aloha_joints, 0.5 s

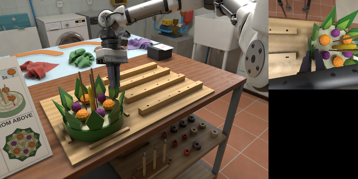R joints 43 105 -104 96 -48 83 31, 679 83 959, -42 22 -88, -16 93 32, 11. Torso joints 678. Base. Camera 153 367 1273, 71 -50 -50, -59 -81 -3
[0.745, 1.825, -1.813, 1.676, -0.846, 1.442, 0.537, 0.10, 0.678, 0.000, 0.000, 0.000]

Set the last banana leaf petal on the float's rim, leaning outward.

[0.738, 1.802, -1.835, 1.672, -0.869, 1.421, 0.532, 0.00, 0.678, 0.000, 0.000, 0.000]
